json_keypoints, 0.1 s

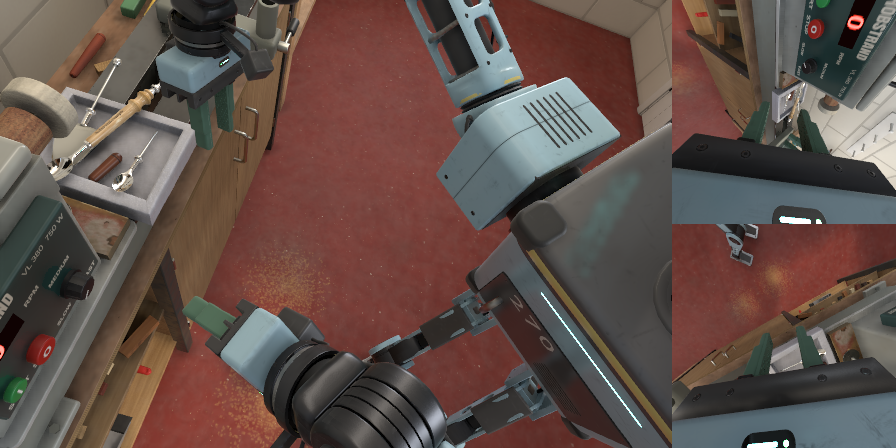R 403 -472 303, 3 24 -97, 86 48 15, 34. L 514 -228 342, 26 -73 -63, 34 -54 77, 40. Camera 556 -113 798, -40 -30 -87, -84 50 22
{"right": {"points": [399.5, -501.3, 419.8, 379.7, -485.3, 299.4, 426.4, -459.0, 307.4]}, "left": {"points": [482.7, -140.4, 417.2, 524.0, -244.4, 364.6, 503.8, -211.8, 318.4]}}

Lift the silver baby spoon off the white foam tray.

{"right": {"points": [402.3, -520.5, 409.4, 384.1, -496.3, 290.1, 434.5, -478.1, 298.5]}, "left": {"points": [488.6, -147.9, 407.5, 533.1, -253.6, 361.1, 512.5, -224.0, 312.9]}}
